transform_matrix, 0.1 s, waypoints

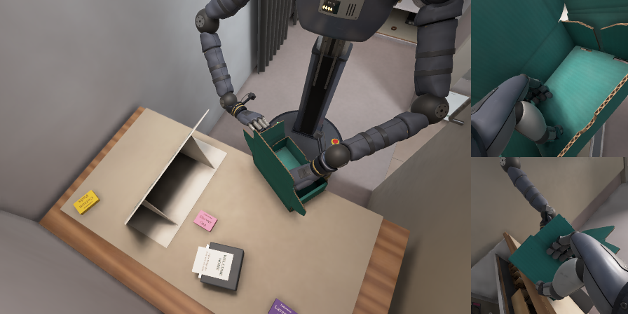R 423 -110 885, 47 68 -56, 13 57 81, 55, tips 15 13 124, 21 83 126, 4 82 125, -13 84 122, -27 85 110. L 544 54 849, 1 0 -100, -60 80 -1, 56, tips 15 -12 124, 21 -81 125, 4 -84 125, -12 -85 122, -27 -87 109. Base. Camera 946 64 1782, -40 -24 -89, -41 91 -7
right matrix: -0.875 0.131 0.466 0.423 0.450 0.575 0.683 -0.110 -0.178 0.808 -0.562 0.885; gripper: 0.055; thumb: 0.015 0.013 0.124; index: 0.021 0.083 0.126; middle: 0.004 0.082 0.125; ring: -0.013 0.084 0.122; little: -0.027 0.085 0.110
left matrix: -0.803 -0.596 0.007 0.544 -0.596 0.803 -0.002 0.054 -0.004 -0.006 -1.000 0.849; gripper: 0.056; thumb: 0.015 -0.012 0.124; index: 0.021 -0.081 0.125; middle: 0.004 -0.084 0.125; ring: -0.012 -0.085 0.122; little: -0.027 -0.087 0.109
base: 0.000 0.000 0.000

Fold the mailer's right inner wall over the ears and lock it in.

right matrix: -0.877 0.132 0.462 0.432 0.446 0.584 0.679 -0.104 -0.180 0.801 -0.571 0.891; gripper: 0.049; thumb: 0.015 0.010 0.124; index: 0.022 0.083 0.126; middle: 0.004 0.083 0.125; little: -0.027 0.086 0.109
left matrix: -0.804 -0.595 -0.003 0.543 -0.595 0.804 -0.004 0.056 0.005 -0.001 -1.000 0.837; gripper: 0.058; thumb: 0.015 -0.011 0.125; index: 0.021 -0.083 0.125; little: -0.028 -0.087 0.109
base: 0.000 0.000 -0.001
